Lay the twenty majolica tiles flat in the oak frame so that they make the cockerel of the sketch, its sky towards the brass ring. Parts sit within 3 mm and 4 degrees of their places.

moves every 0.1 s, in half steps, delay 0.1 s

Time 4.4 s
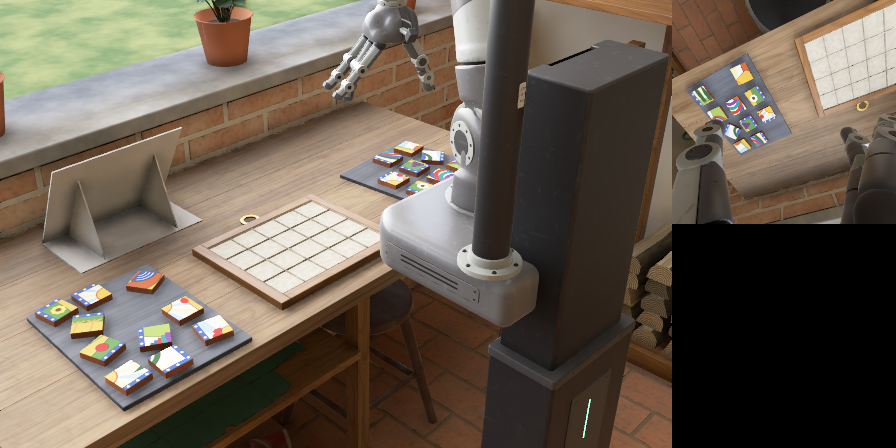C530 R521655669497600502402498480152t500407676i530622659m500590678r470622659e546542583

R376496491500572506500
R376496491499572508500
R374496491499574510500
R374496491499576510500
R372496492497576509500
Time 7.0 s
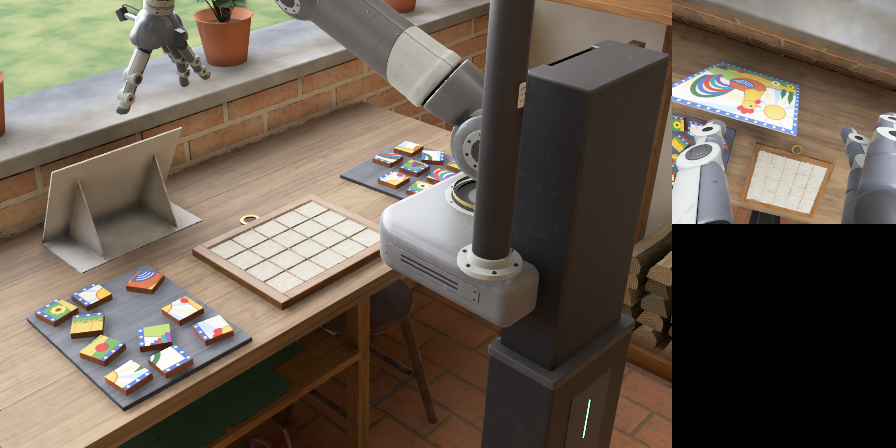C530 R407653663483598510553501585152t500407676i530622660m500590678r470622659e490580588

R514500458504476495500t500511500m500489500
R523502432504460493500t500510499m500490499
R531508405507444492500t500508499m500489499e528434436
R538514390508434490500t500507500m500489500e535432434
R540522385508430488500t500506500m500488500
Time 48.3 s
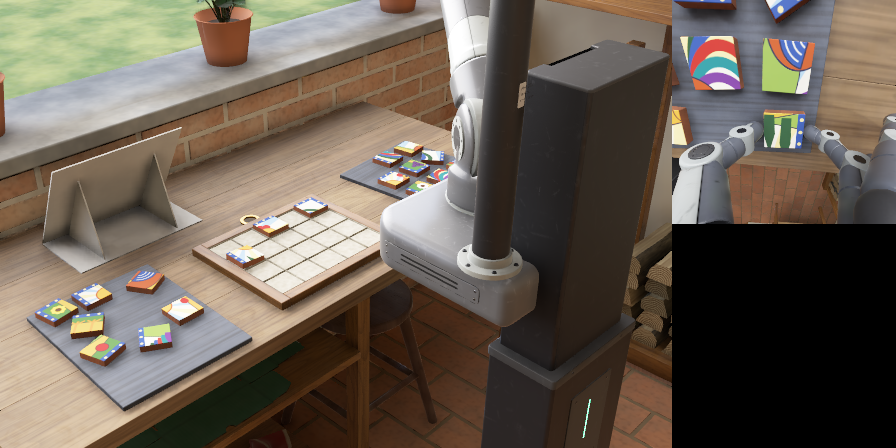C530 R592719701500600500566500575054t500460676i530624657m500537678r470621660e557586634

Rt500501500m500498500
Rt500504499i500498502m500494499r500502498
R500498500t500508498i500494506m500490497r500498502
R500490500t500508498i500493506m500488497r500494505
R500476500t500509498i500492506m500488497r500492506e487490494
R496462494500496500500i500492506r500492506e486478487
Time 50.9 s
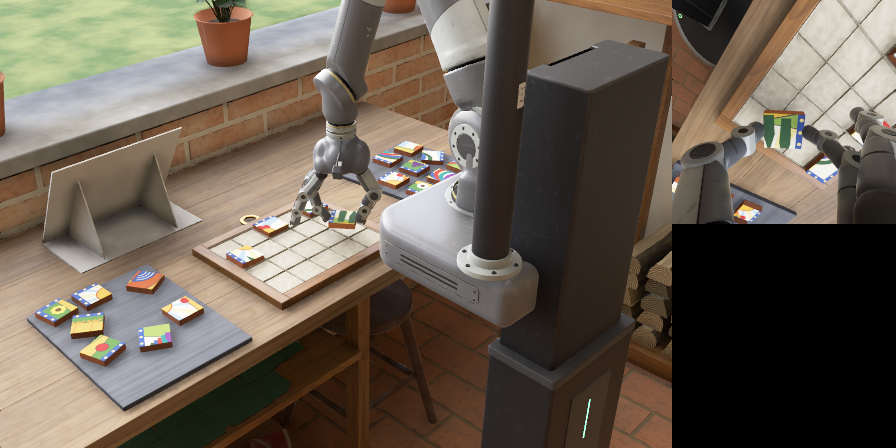C530 R500709628500600500400500508050t500462676i530594676m500535678r470595676e531552594

R404502423498434499500
R405506425499436502500
R412510430499440502500
R424512438499446502500
R438516447500456500500
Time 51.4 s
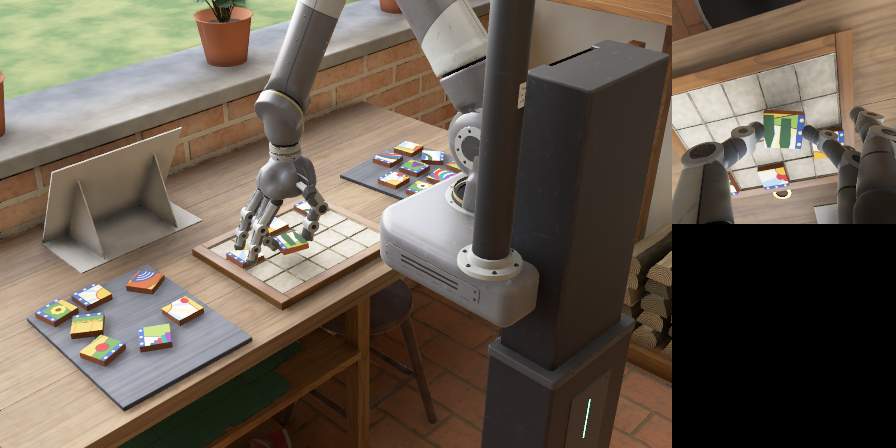C530 R473711606500600500417500444050t500462676i530594676m500535678r470595676e516555588

R454514463499468502500e466516488
R469510474499478502500e477512492
R483506488499488502500
R494502494
hold
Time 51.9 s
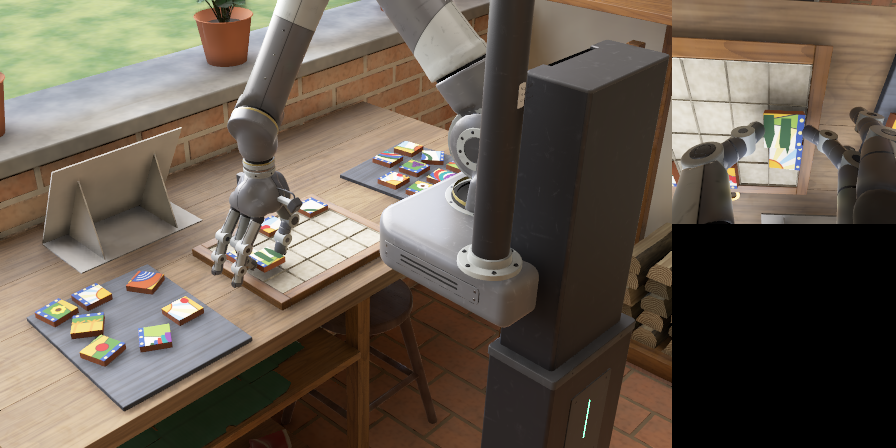C530 R465714600500600500429500430050t500462676i530594676m500535678r470595676e511558586

R500498500500500500500
R500500500
hold
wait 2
R501506503
R503512503
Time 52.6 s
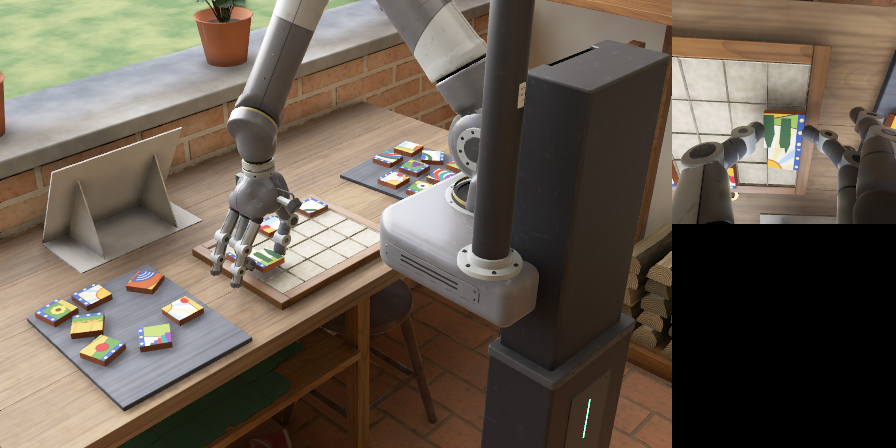C530 R465714600500600500429500430050t500462676i530594676m500535678r470595676e511558586

R501514503
R500512500t500506499m500491498
R500508500t500502500m500497500
R500504500t500499500m500501500
R496502494t500498500m500502500
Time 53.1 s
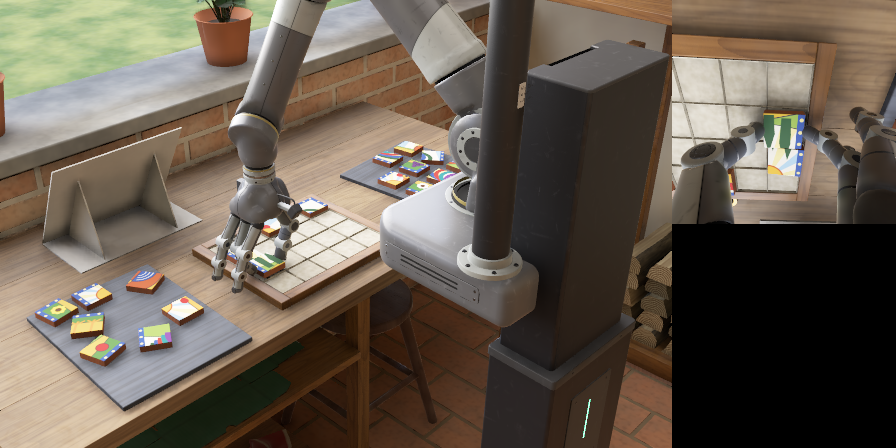C530 R465717600500600500429500430051t500461676i530594676m500536678r470595676e509560587

R491500490t500497500m500503500
R492500491
R496500494i500504498m500503500r500504498
hold
hold
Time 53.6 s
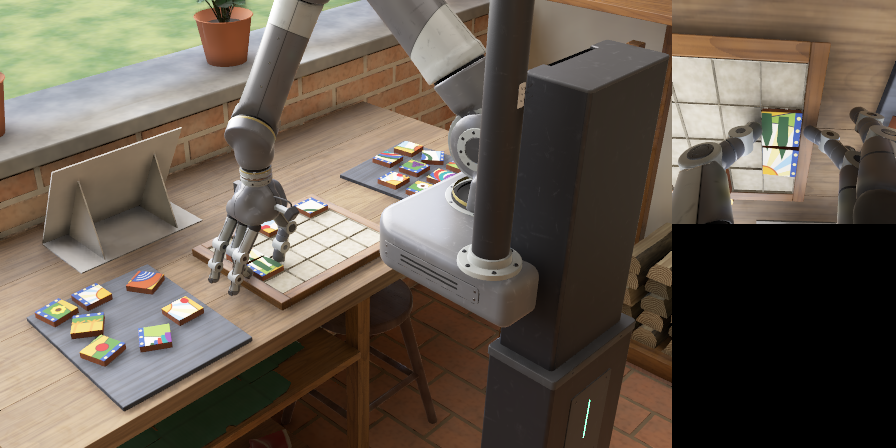C530 R463717599500600500429500430057t500458676i530595676m500538678r470595676e508561586

hold
R501490503
R503478503t500500499m500501500
R498470499500502500500t500499500i500506497r500506497
R488468492500504500500i500516491m500502500r500516491
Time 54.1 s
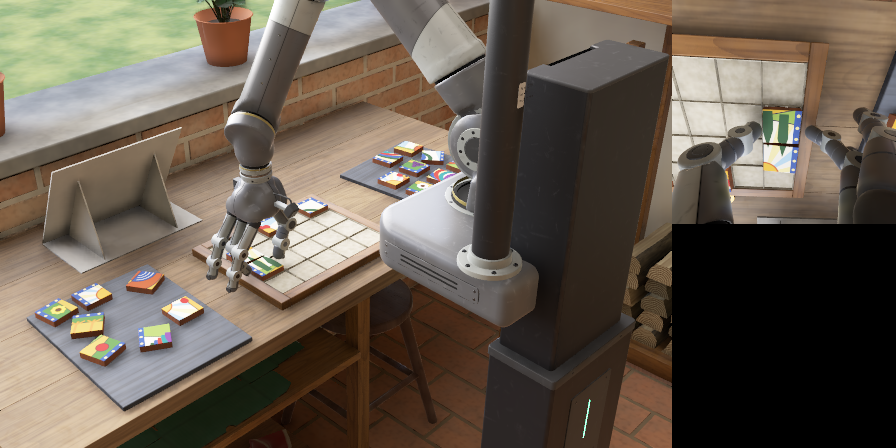C530 R464715599500600500429500430059t500458676i530598674m500539678r470599674e509559586

R463472479500508500500i500519488r500520488
R442482465500512500500i500518488r500517488
R421492454501518498500i500511492r500510492
R404498446501522498500i500507494r500505495
R397500442500522500500r500505496
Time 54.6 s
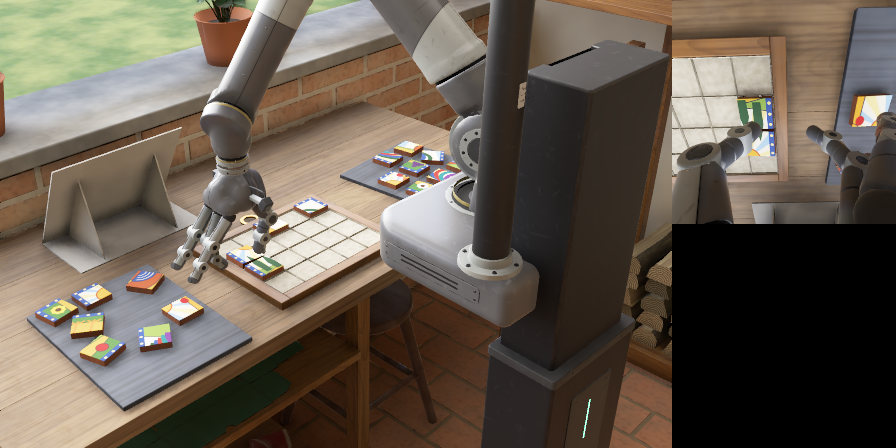C530 R448709590500600500420500439061t500457676i530621660m500541678r470619662e503560577

R400500440499522502500i500503498
R400500440499522502500r500505496
R398500440500522500500r500504496
R396502439500524500500
R399502442501522503500
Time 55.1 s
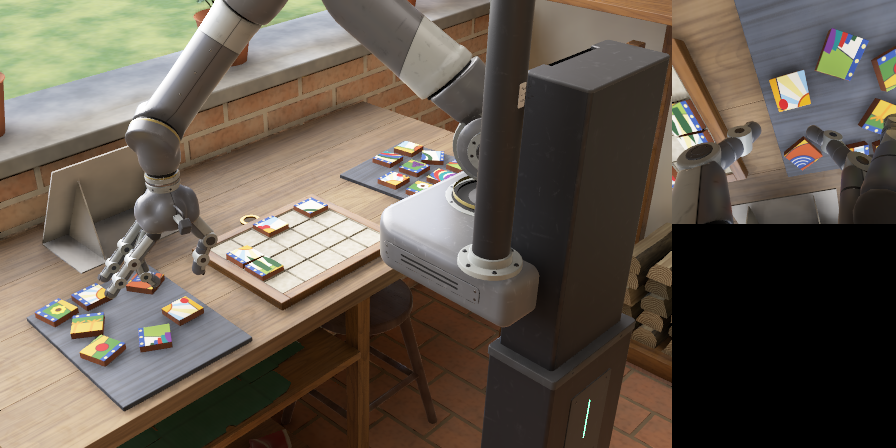C530 R423709575501600500410501456061t500457676i530625657m500541678r470623659e491569569

R403504443501520503500
R409508445499520502500
R419512453499518502500
R433512462501514503500
R452510473501510503500
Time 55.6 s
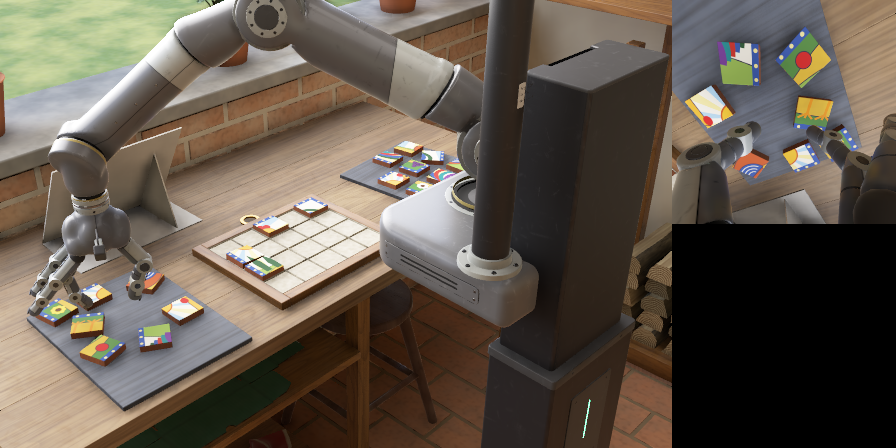C530 R395711559502600500403502477061t500457676i530625657m500541678r470625657e476589557

R469508481499508504500
R482506490
R491502495
hold
R500500500500500500500
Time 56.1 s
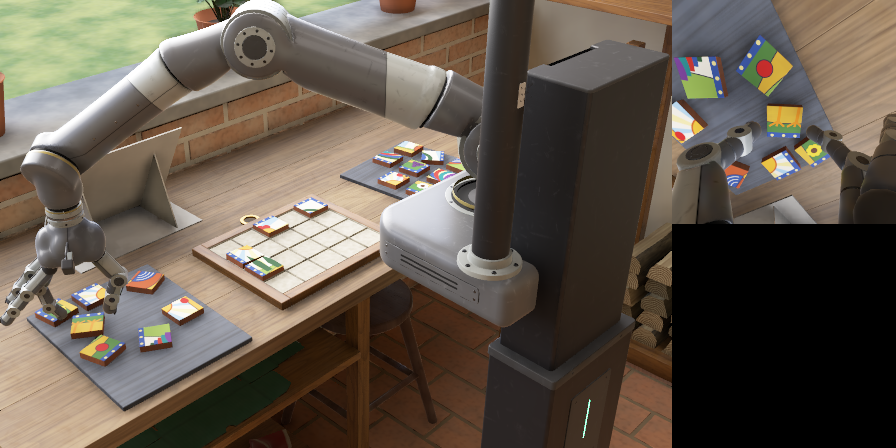C530 R388713556500600500402500482061t500457676i530625657m500541678r470625657e473594555

hold
hold
hold
R500510500
R500522500
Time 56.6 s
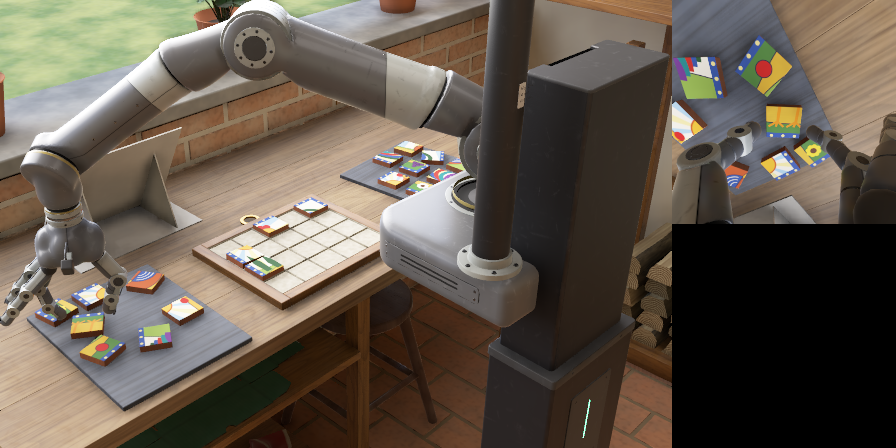C530 R388713556500600500402500482061t500457676i530625657m500541678r470625657e473594555

R500528500
R500524500t500504500m500496500
R502516501t500505500
R502508501t500505500m500495500
Rt500505500m500496500
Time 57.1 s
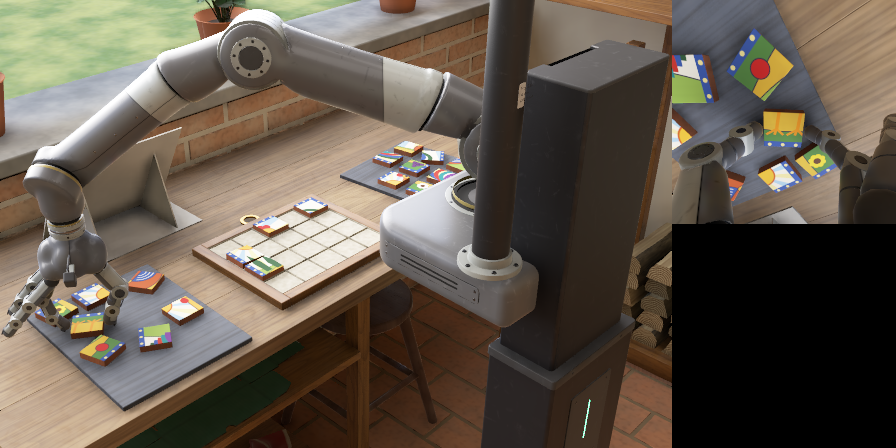C530 R388719556500600500402500482054t500460676i530625657m500538678r470625657e472598555

Rt500501500m500496500
R500500500t500501500m500499500
Rt500504499i500498502m500495499r500498502
Rt500507498i500493506m500490498r500493506
R500490500t500508498m500488497r500493506
R502476501i500492506m500489498r500492506
R505462504500502500500t500508499i500492506m500488498r500492506
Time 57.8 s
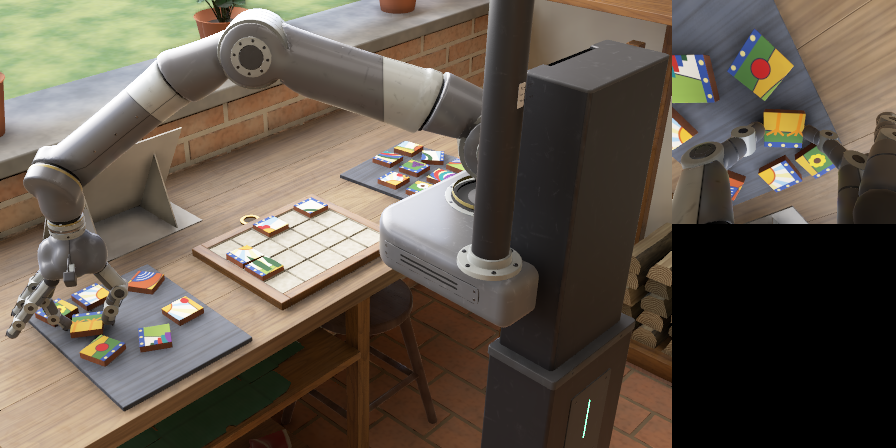C530 R388717556500600500402500482050t500462675i530618663m500535678r470618663e472596555

R514454509500510500500i500492506r500492506
R540462520500526500500i500492505r500492505
R565476533500544500500i500492505r500492505
R587488547500560500500i500492505r500492505
R602494554500570500500i500492505r500492505
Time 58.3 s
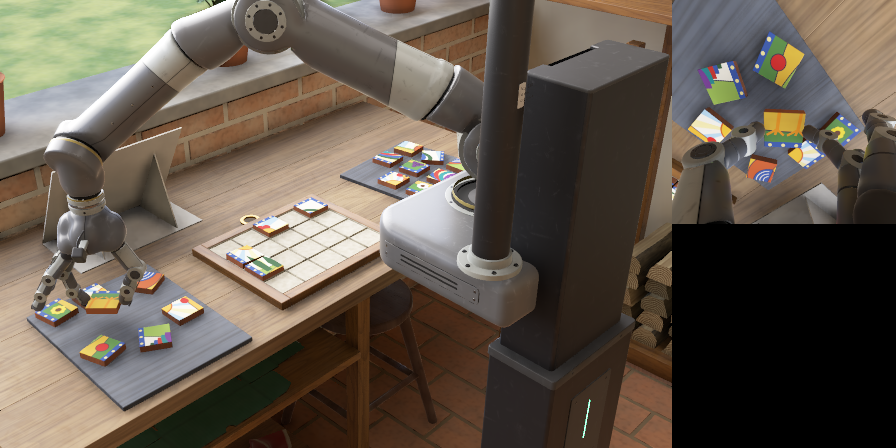C530 R399709561500600500400500507050t500462676i530607670m500535678r470607670e478584556

R610498557501574498500i500493504r500492505e544436496
R610498555499576497500e542444495
R610498555499576497500
R611500557501576498500
R611500557501576498500
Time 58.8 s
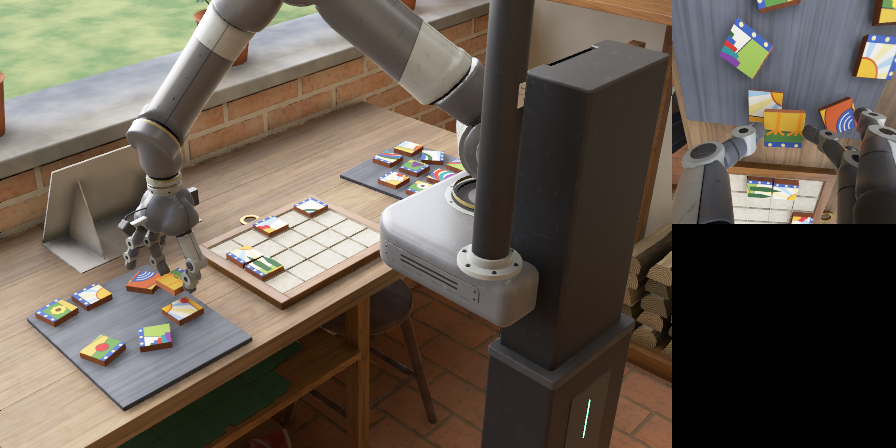C530 R429709576500600500431500572050t500462676i530599675m500535678r470598676e491566556

R610498555501576498500
R610498557501574498500
R610500557501574498500
R610500555500576500500
R608502554500574500500
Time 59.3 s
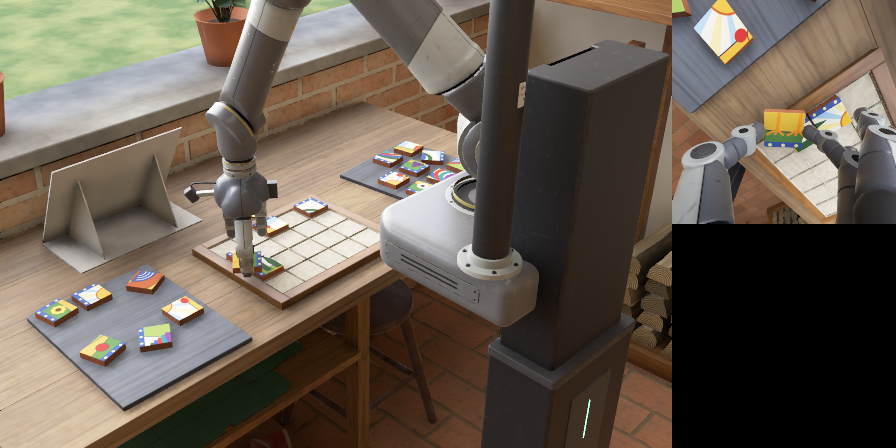C530 R460709592500600500498500600050t500462676i530599675m500535678r470598676e501557559

R606506553499572497500
R601510551499568497500
R588514545501560498500
R574514538501550498500
R552514526501536498500
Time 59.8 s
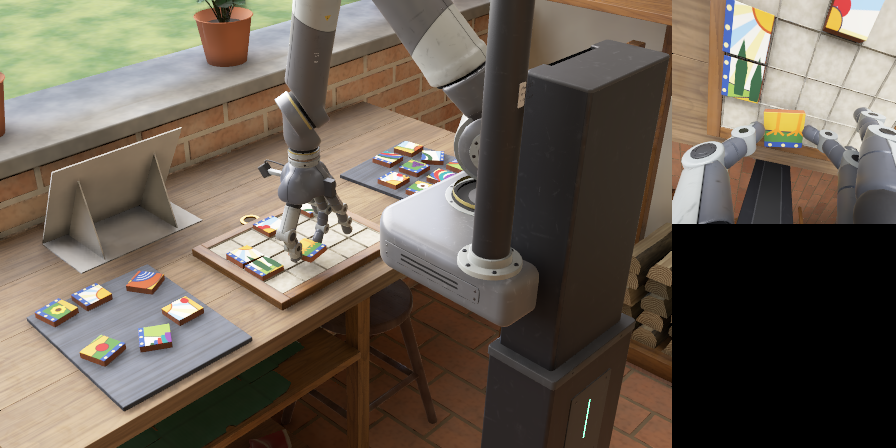C530 R488711605500600500559500581050t500462676i530599675m500535678r470598676e508553567

R536512519501524498500
R520506509500512500500
R509502503502504501500
hold
hold
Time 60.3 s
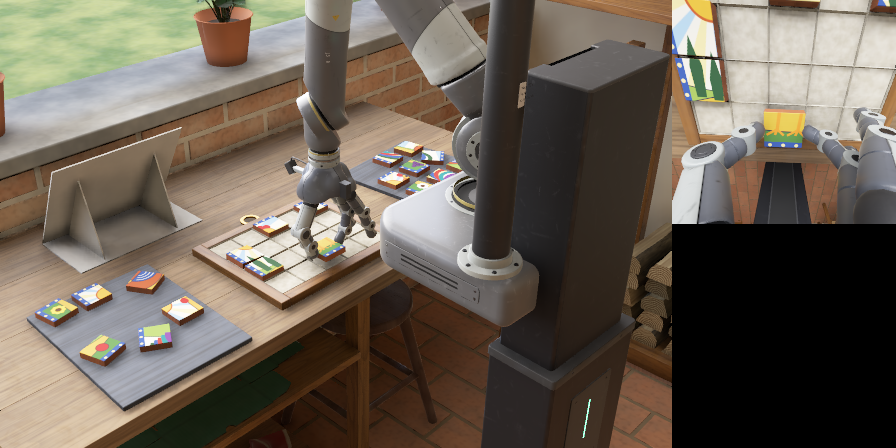C530 R495713609500600500571500570050t500462676i530599675m500535678r470598676e509554572

hold
hold
hold
R500508500500502500500
R500518500
R500518500
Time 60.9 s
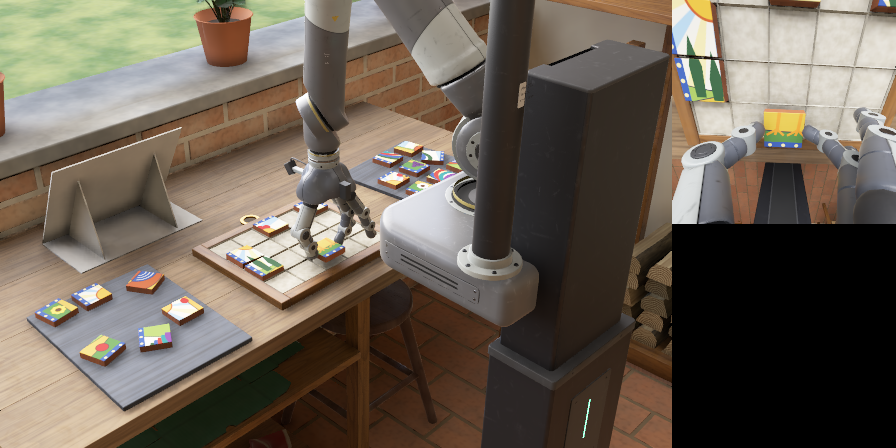C530 R495714609500600500572500570050t500462676i530599675m500535678r470598676e509554572

R500512500t500506499i500499500m500491498
R500506500t500502500m500497500
R499504502t500499500i500501500m500501500
R504502506t500498500i500501500m500502500
R509500510t500496500m500503500
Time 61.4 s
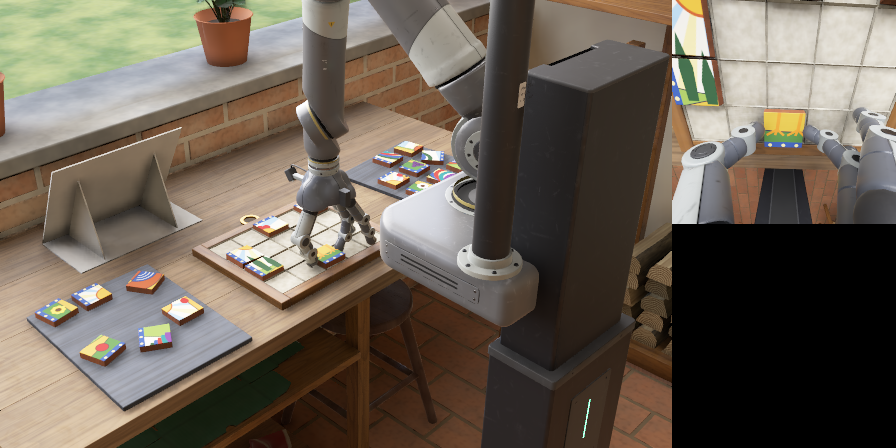C530 R495717609500600500572500570052t500462676i530598675m500537678r470598676e507556575

R509500510
Ri500503498m500502500r500503498
R502500501
hold
hold
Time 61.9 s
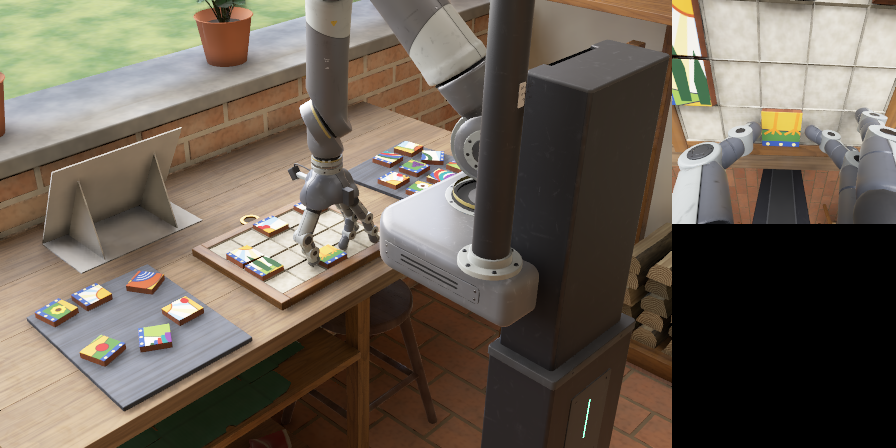C530 R496717610500600500572500570059t500458676i530601674m500539678r470600674e508556577

R498490499r500501500
R497478497t500499500m500502500
R502470501i500505497r500506497
R514468509i500514491r500513491
R533472528i500516489r500517488
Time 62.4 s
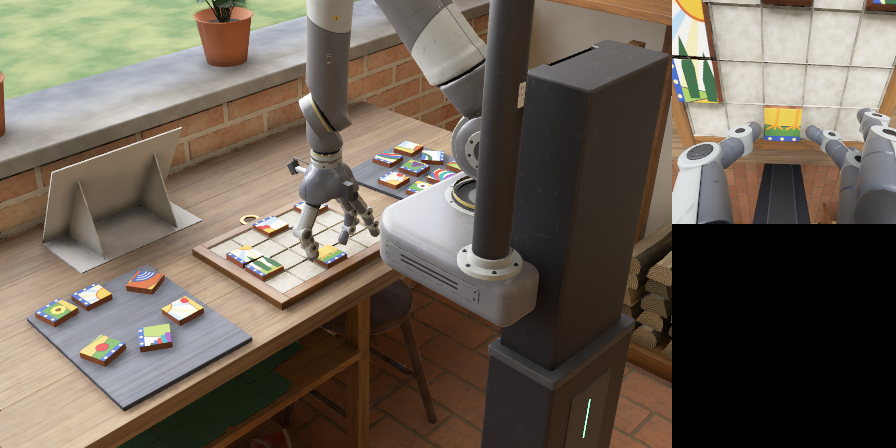C530 R496713610500600501572500570060t500457676i530603673m500541678r470603673e510553573

R553482548i500515489r500516488
R573492565498498499500i500510492r500511491
R586498576i500507495r500506495
R590500582r500503497
R592500582r500502498
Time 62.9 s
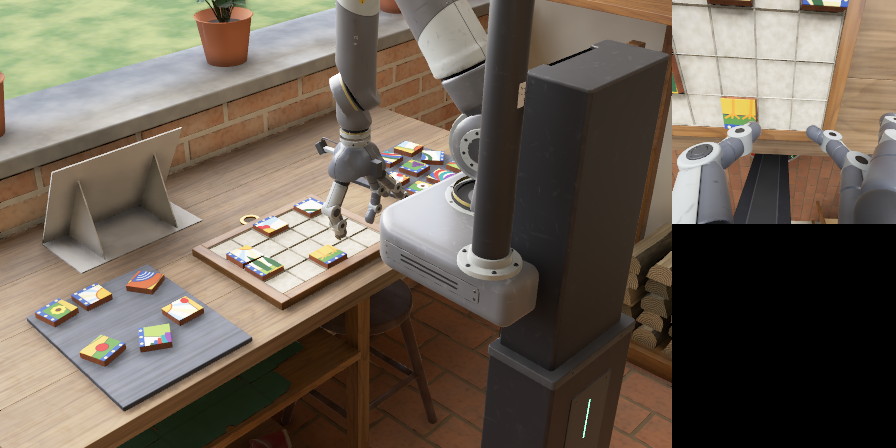C530 R512709624500600500571500570061t500457676i530623658m500541678r470622659e519551582

R593500581i500500499
R593500581i500502498
R591500580i500503497
R591502580503498499500i500503497
R589504579i500504496
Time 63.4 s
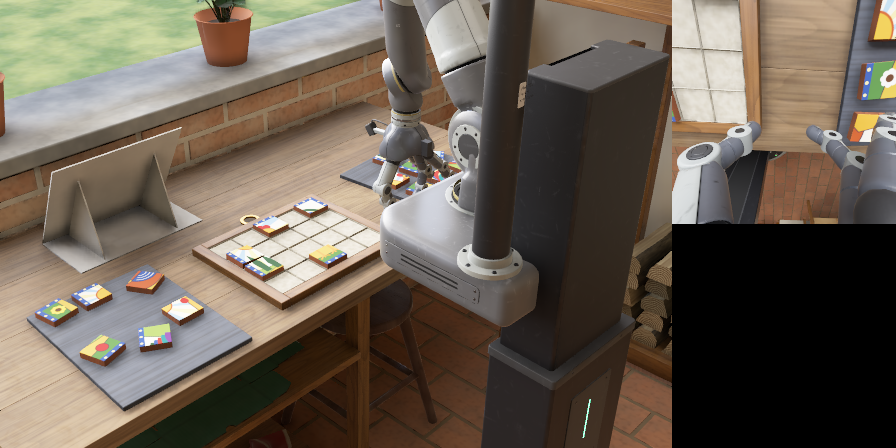C530 R538709647500600499571501570061t500457676i530622660m500541678r470624657e531554598

R585508573i500505496
R573510565500500500500
R560512552i500503497
R544510538
R529508527
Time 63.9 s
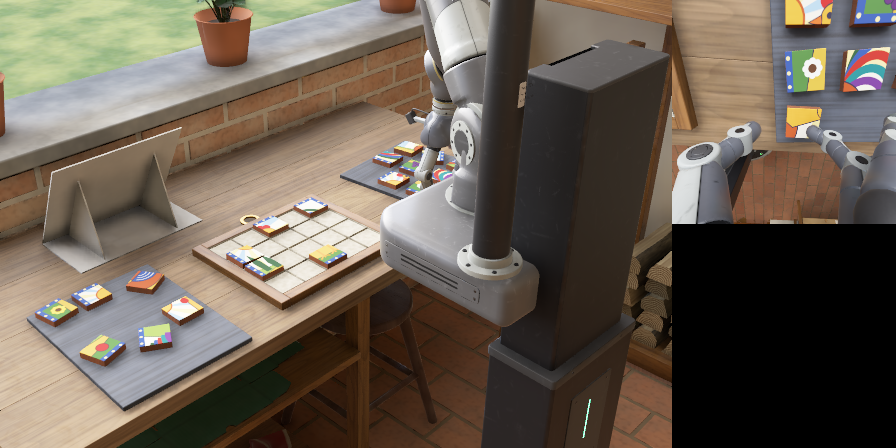C530 R560711665500600499570501571061t500457676i530625657m500541678r470624657e541561612

R516504516
R507502504
R504500501
hold
hold
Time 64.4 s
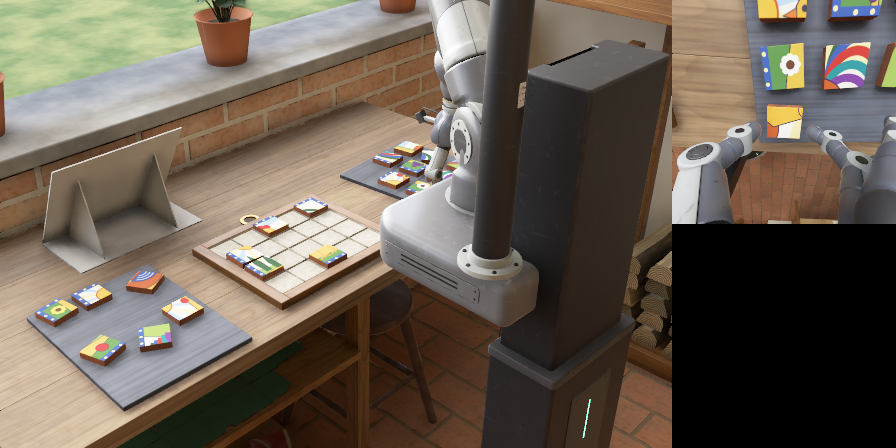C530 R564713669500600500570500571061t500457676i530625657m500541678r470624657e543564615

hold
R500512500
R502524501
R502528501
R500524500t500504500m500496500
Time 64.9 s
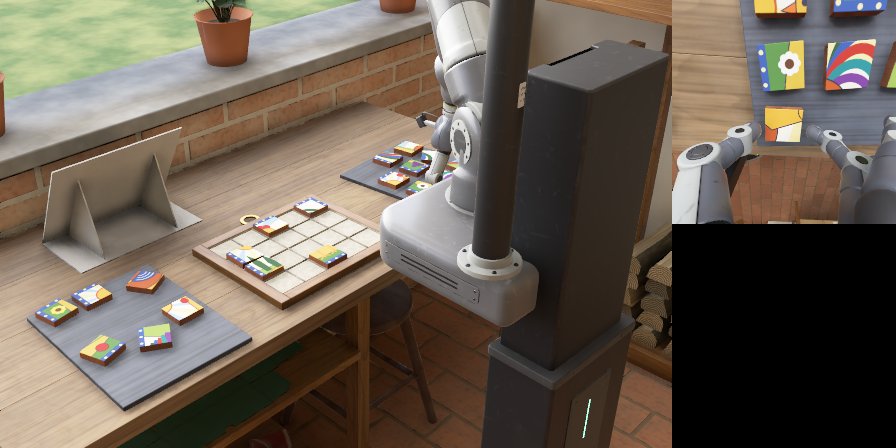C530 R565717670500600500570500571061t500457676i530625657m500541678r470624657e544566618

R501516498t500505500m500495500
R500508500t500505500m500495500
R500504500t500505500m500494500
Rt500500499m500495500
Rt500501500m500498500
Rt500504499i500498502m500494498r500498502
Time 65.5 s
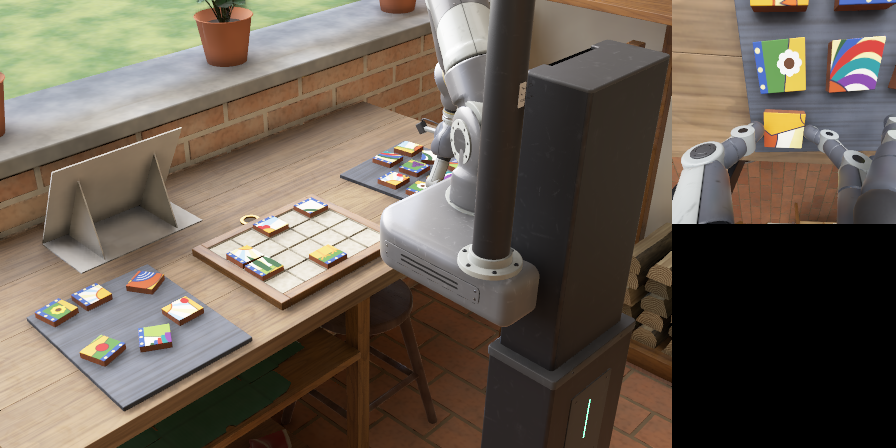C530 R565719670500600500570500571053t500460676i530625657m500537678r470624657e544567619

R501500498t500508499i500493506m500490498r500495504
R501490498t500509498m500487497r500493506
R498476499i500492506r500492506
R492464497500496500500i500492506r500492506
R484458492500492500500i500492506r500492506
R460464480500480500500i500492505r500492505
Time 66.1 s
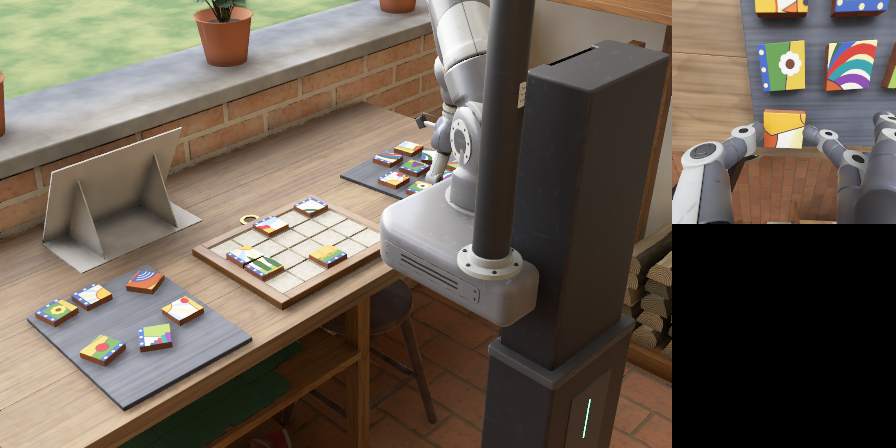C530 R564715669500600500570500572050t500462676i530615664m500535678r470615664e543565616

R434476465500466500500i500492505r500492505
R408488454500452500500i500492505r500492505
R390496445498444499500i500492505r500492505
R385500441498440499500i500492505r500492504
R383500441498440499500i500494503r500491504
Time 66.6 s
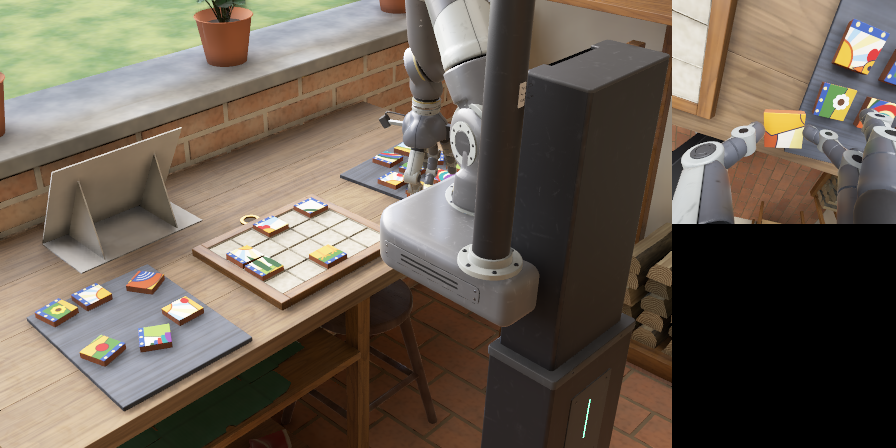C530 R541709657500600500534500594050t500462676i530602673m500535678r470602673e535556603

R385498441500440500500
R385500441500440500500
R385500441499440502500i500498501
R385502441497442501500
R388506445498444499500
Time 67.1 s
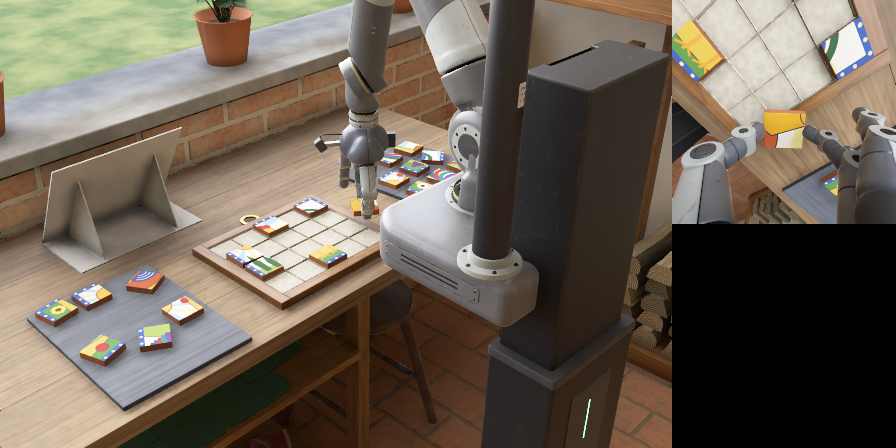C530 R511709643500600500481500598050t500462676i530597675m500535678r470595676e526554596

R394510447500446500500
R406514453499452502500
R425514459499460502500
R446512473499472502500
R464512481499482502500
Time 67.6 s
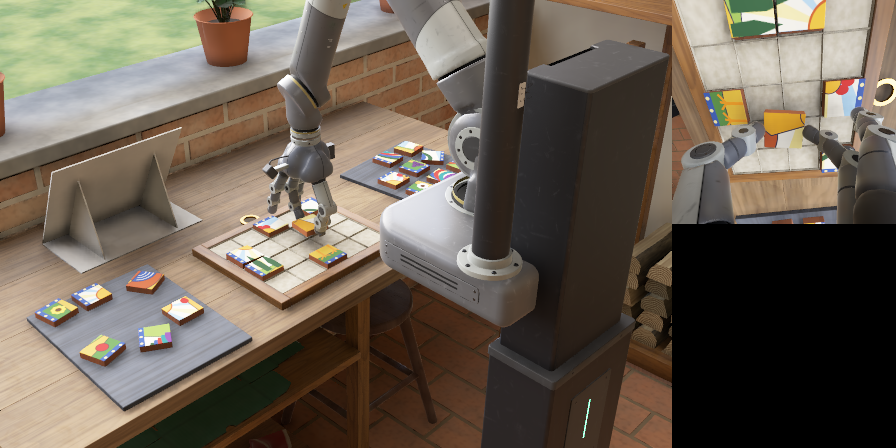C530 R484712629500600500438500578050t500462676i530596676m500535678r470595676e515558590

R480508491499490502500
R491502497500496500500
R497500497500498500500
hold
hold
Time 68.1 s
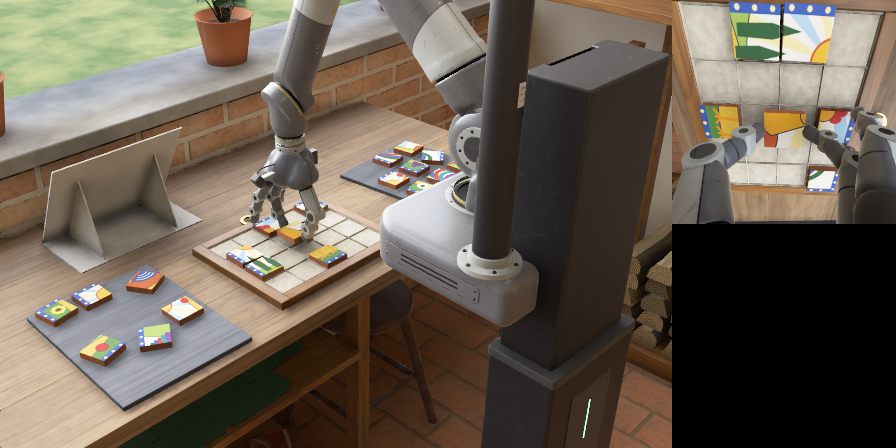C530 R478714626500600500430500572050t500462676i530596676m500535678r470595676e512559590

hold
hold
R502506501
R504512501
R502514501
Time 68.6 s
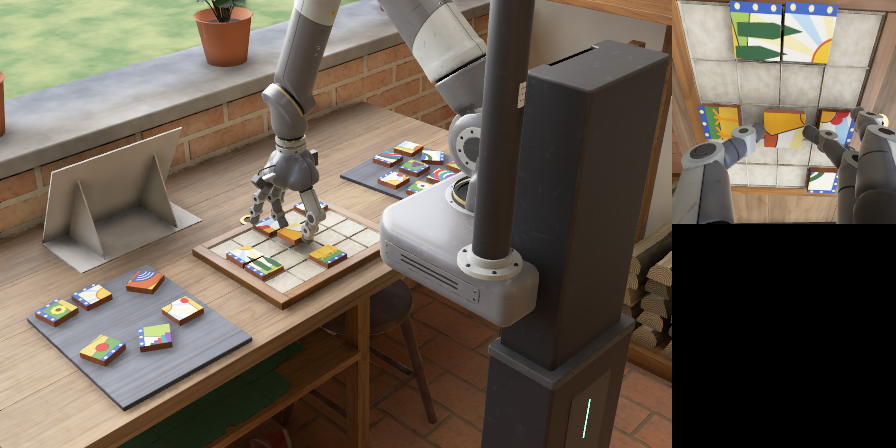C530 R479715626500600500430500572050t500462676i530596676m500535678r470595676e512560591

R500510500t500506499m500490498
R500506500t500502500m500497500
R502506501502500501500t500499500m500501500
R502500501511500510500t500498500m500502500
R500494500519500519500t500497500m500503500
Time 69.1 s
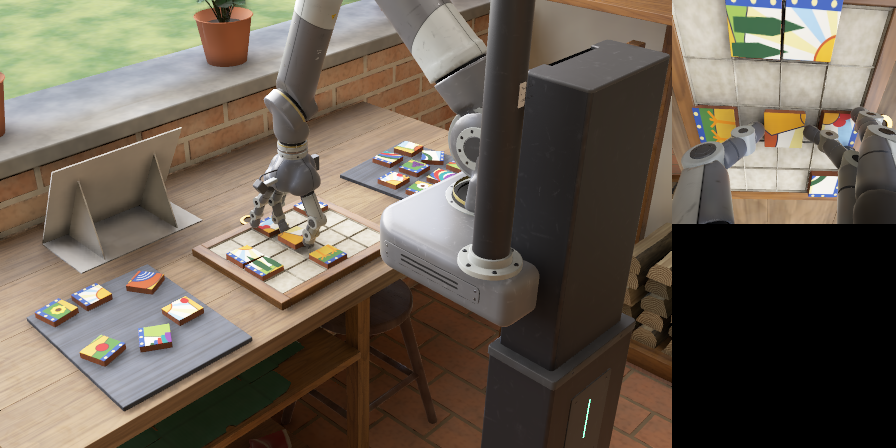C530 R479717627496600504430494571053t500461676i530596676m500537678r470595676e512560591

R494492506513500513500t500497500
R487496514505500504500i500510495m500502500r500510495
R478500520i500517491r500518490
R481500519i500515491
R489500513i500509494
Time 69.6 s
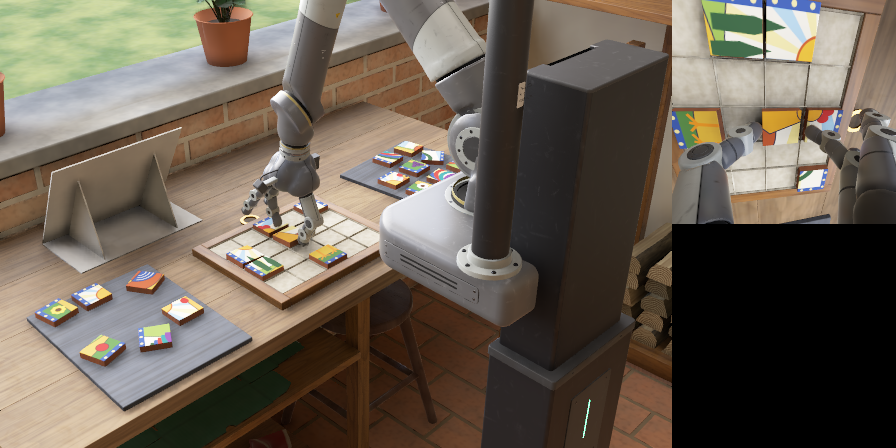C530 R475716630490599510431486571058t500458676i530609670m500539678r470607670e513559590

R496500505i500505496r500505497
R497500501i500508494r500504498
hold
Ri500507495r500501499
hold
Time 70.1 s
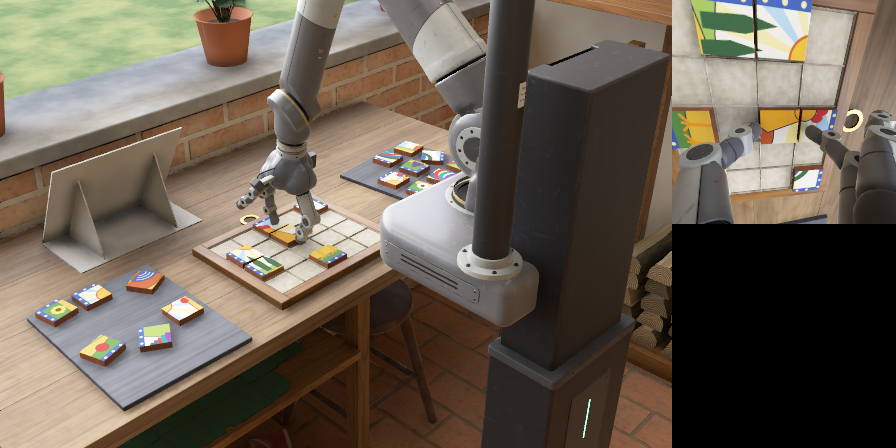C530 R474716631490599510431486571059t500457676i530614666m500540678r470616664e512560591

R500498500t500501500i500504497
R503490499i500500499
R503480497498500499500t500500499m500502500
R498474493495500496500t500499500i500503498r500503498
R490472486494500494500i500509492r500506496
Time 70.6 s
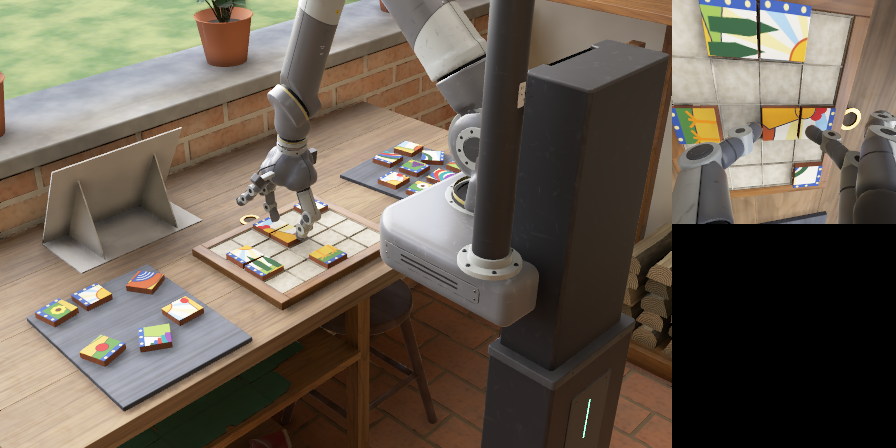C530 R474713631491599509430487571059t500458676i530613666m500540678r470615664e514558590

R474480464492500491500i500510492r500507495
R457488441491500490500r500505496
R441494420491498490500i500503497r500503497
R433498405492498491500i500504497
R429500398i500504497e456510438
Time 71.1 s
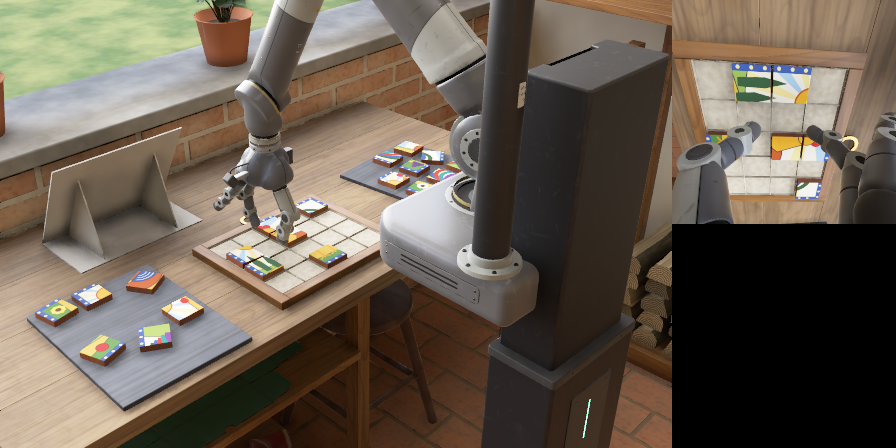C530 R462709613499600501429499571061t500457676i530620661m500541678r470623658e506558578

R428500395r500501499e461510436
R428500395i500503497e466510440
R429502398498498499500e469514443
R432506403
R435508406
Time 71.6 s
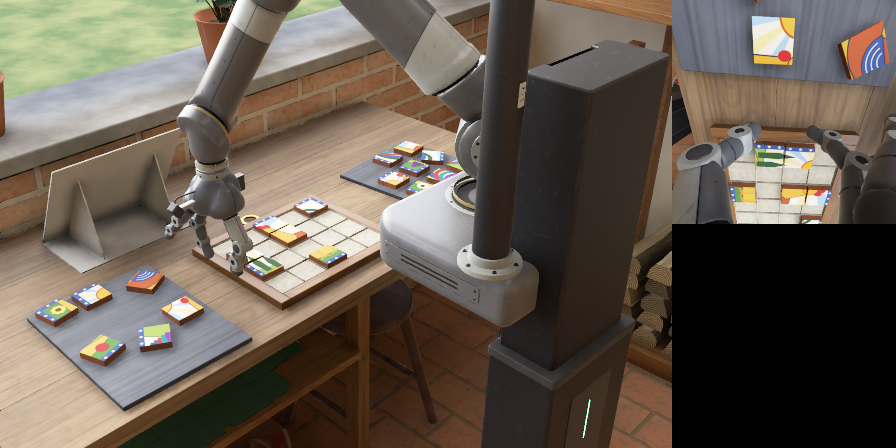C530 R444709587501600500429500570061t500457676i530625657m500541678r470624657e498560564

R443510419499498502500
R453512433
R466512450
R478510467
R487504483
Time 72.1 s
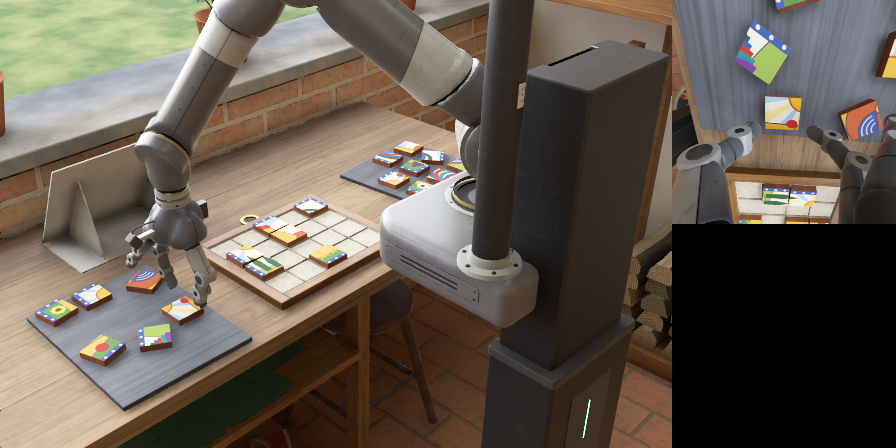C530 R430712568501600500428500570061t500457676i530625657m500541678r470624657e491566553

R496502492
R499500497
hold
hold
hold
R500512500
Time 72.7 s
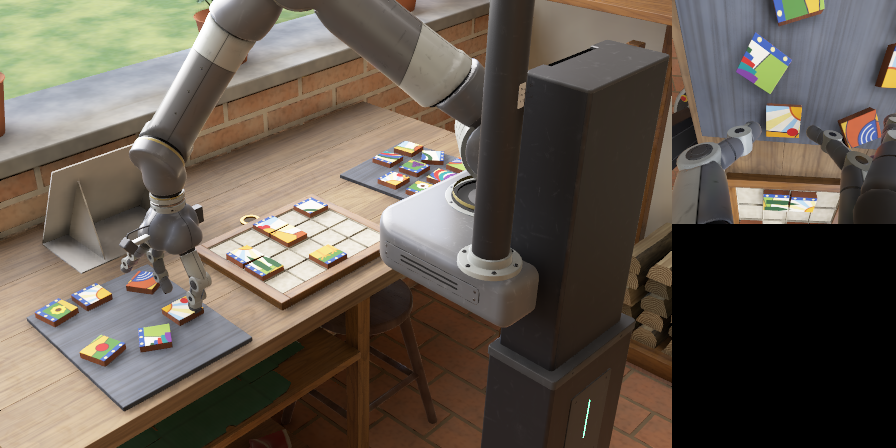C530 R429713566500600500428500570061t500457676i530625657m500541678r470624657e490567552

R499524497
R499528497
R500524500t500504500m500496500
R502516501t500505500m500495500
R500508500t500505500m500495500
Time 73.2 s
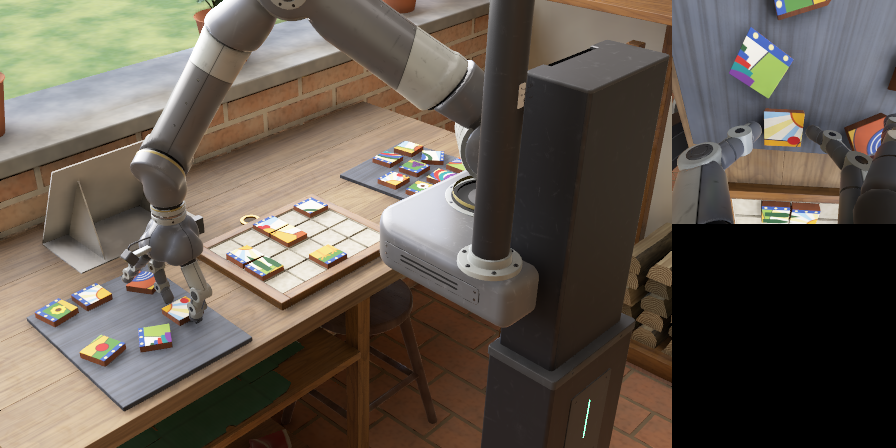C530 R429719566500600500428500570057t500459676i530625657m500539678r470624657e487571552

Rt500505500m500495500
Rt500501500m500495500
Rt500501500m500498500
Rt500504499i500498502m500494498r500498502
Rt500507498i500493506m500489497r500493506
R500490500t500509498m500488497
R502476501i500492506r500492506
